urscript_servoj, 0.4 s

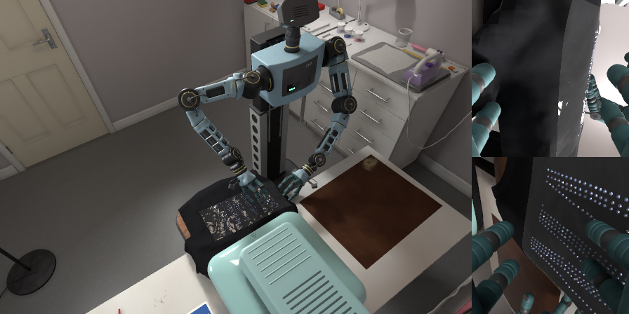R joints 70 108 -124 124 -49 -14 -61, 358 -404 859, 75 13 -65, -64 -12 -76, 56, tips 19 -36 131, 19 36 131, -19 35 131, -19 -36 131. L joints 40 -4 -93 55 -15 13 -125, 375 -265 802, 13 -94 -31, 4 -30 95, 88, tips 19 53 131, 19 -52 131, -19 -53 131, -19 53 131. Torso joints 735. Camera 995 -825 1991, -59 31 -74, 53 85 -7
servoj([1.2131, 1.8888, -2.1608, 2.1692, -0.8470, -0.2446, -1.0624]) # right
rq_move(128) # right
set_thumb([0.019, -0.036, 0.131]) # right
set_index([0.019, 0.036, 0.131]) # right
set_middle([-0.019, 0.035, 0.131]) # right
set_ring([-0.019, -0.036, 0.131]) # right
servoj([0.6941, -0.0676, -1.6180, 0.9657, -0.2552, 0.2231, -2.1750]) # left
rq_move(53) # left
set_thumb([0.019, 0.053, 0.131]) # left
set_index([0.019, -0.052, 0.131]) # left
set_middle([-0.019, -0.053, 0.131]) # left
set_ring([-0.019, 0.053, 0.131]) # left
set_torso([0.735])

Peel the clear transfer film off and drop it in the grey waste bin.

servoj([1.2266, 1.8826, -2.2888, 2.2759, -1.0142, -0.4938, -0.9297]) # right
rq_move(155) # right
set_thumb([0.019, -0.030, 0.131]) # right
set_index([0.019, 0.031, 0.131]) # right
set_middle([-0.019, 0.031, 0.131]) # right
set_ring([-0.019, -0.031, 0.131]) # right
servoj([0.6949, -0.0645, -1.6210, 0.9661, -0.2548, 0.2215, -2.1717]) # left
rq_move(26) # left
set_index([0.019, -0.064, 0.128]) # left
set_middle([-0.019, -0.061, 0.130]) # left
